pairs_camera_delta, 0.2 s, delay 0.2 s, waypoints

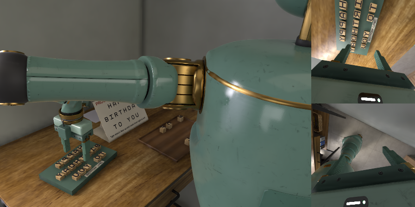R 609 -33 818, -3 89 46, 100 6 -6, 110. L -246 152 853, -3 89 46, 87 25 -42, 71. Base. Camera 643, 3 -89 -46

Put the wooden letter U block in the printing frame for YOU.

R: position x=+0 y=-1 z=+0 | L: position x=+12 y=-65 z=+17 rotation rx=-0.2 ry=+0.2 rz=+0.0 grip=+9 | base forward=+0 left=+0 turn_left=+0.0
